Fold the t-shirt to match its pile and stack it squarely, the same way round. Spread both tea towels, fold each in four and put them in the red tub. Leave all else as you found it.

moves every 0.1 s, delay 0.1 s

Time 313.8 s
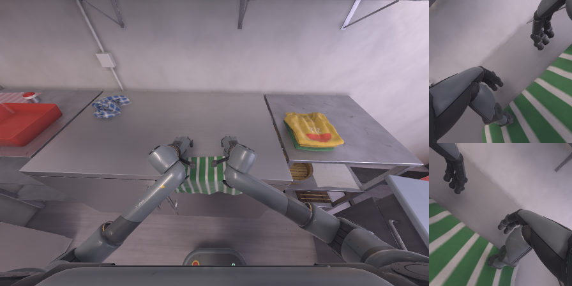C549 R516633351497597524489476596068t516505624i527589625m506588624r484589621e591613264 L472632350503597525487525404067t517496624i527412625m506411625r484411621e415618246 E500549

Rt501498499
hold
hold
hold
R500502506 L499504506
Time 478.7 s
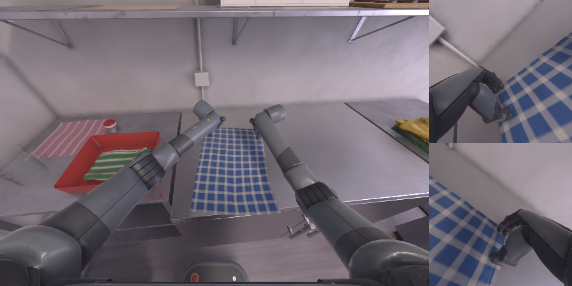C546 R563636402499600499508501600051t517513624i527580625m506580625r484580621e575602291 L499636408500600498492499400050t517487624i527420625m506420624r484420621e454586304 E500546

Rt500505500i500495500m500495500r500495500 L500502500t500495500i500505500m500505500r500505500
R500504499 L500502499
R500504498m500495500r500495500 Lm500505500r500505500
R500504497t500504500i499495500m500495500r500494500 L499502498t500496500i500505500m500505500r500505500
Rt500504500i499494500m500495500r501494500 Lt500496500m500505500r500505500
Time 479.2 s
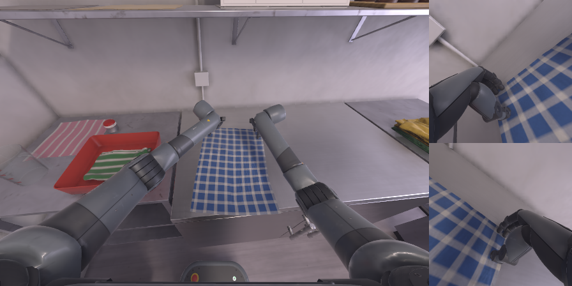C546 R563636402499600500508500600043t517517624i526577625m506576624r485576621e575602290 L499636407500600499492499400041t517482624i526424624m506425624r485424621e454587303 E500546

R500504498t500504500m500495500r501494500 L499502499i500504500m500505500r500505500
R500504498t500504500i499494500m500495500r501494500 L500502499t500496500i500504500m500505500r500505500
R500504498t500504500i499494500m500495500r501494500 L500502499t500496500i500504500m500505500r500505500
R500504498t500504500i499494500m500495500r501494500 L500502498t500496500i500504500m500505500r500505500
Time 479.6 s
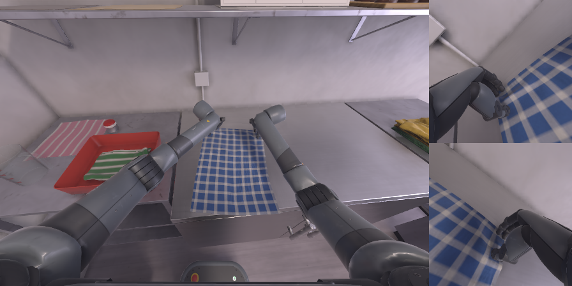C546 R563636401499600499508501600033t517522624i526571625m506570624r486568621e575603290 L498636407500600499492499400032t517478624i526428624m506431624r485430621e453587303 E500546

R501504498t500505500i499494500m500495500r501494500 Lt500496500i500504500m500505500r500505500
R501504498t500505500i499494500m500495500r501494499 L500502499t500496500i500504500m500505500r500505500
R500504498t500505500i499494500m500495500r501494499 L500502499t500496500i500504500m500505500r500505500
R500504498t500505500i499494500m500495500r501494500 L500502499t500496500i500504500m500505500r500505500
